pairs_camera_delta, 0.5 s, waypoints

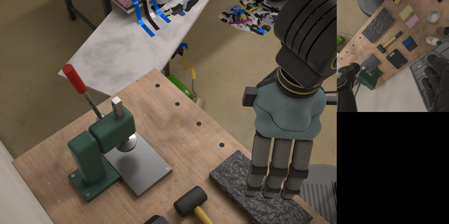R 173 58 680, -2 56 83, -8 83 -56, 145, tips 0 -86 177, 30 83 179, 0 83 179, -30 83 179. Camera 1216, -2 -57 -82

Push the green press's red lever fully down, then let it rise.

position x=-69 y=-43 z=+62 rotation rx=+2.2 ry=-10.0 rz=+5.7 grip=-33 thumb thumb_x=+0 thumb_y=+15 thumb_z=+0 index index_x=+0 index_y=-21 index_z=-1 middle middle_x=+0 middle_y=-21 middle_z=-1 ring ring_x=+0 ring_y=-21 ring_z=-1
